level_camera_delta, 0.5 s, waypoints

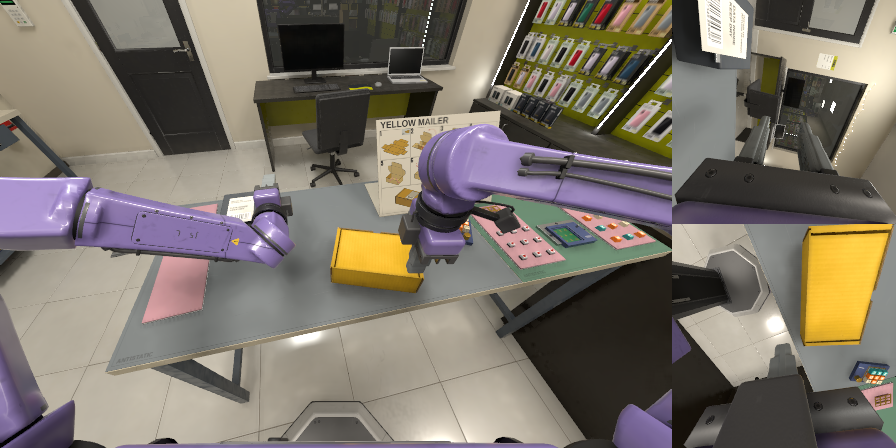R 146 347 230, 0 100 -1, -1 1 100, 0. L -161 340 457, -20 14 97, -2 -99 13, 40. Base. Head 0 46. Camera 531, 0 72 70, 100 0 0

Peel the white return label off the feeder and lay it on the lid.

R501500500 L405575426500496499500 B500500500
